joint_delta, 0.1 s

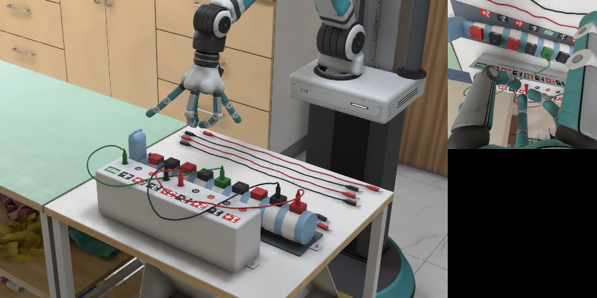R joints 4 26 85 1 55 -55, 703 -39 223, 24 0 -97, 62 77 15, 18, tips 0 -17 133, 113 -37 129, 10 14 133, -10 14 133, -110 -35 132. Torso joints 608. Base. Camera 1972 957 1006, -72 -52 -46, -59 81 1

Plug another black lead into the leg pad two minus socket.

R452466563490518640501t500500500i500500500m500500500r500500500l497499497 B500500500
